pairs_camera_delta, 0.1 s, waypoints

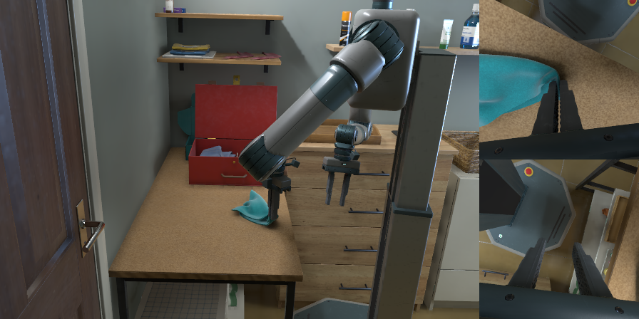R 359 160 1584, -12 98 17, -99 -10 -12, 44. L 121 207 1552, -2 94 34, 55 29 -78, 4. Base. Camera 1548, 2 -94 -34

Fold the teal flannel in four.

R: position x=-6 y=-7 z=+7 rotation rx=-0.1 ry=-0.2 rz=+0.2 | L: position x=+0 y=+0 z=-1 rotation rx=+0.1 ry=-0.5 rz=-0.1 grip=-4
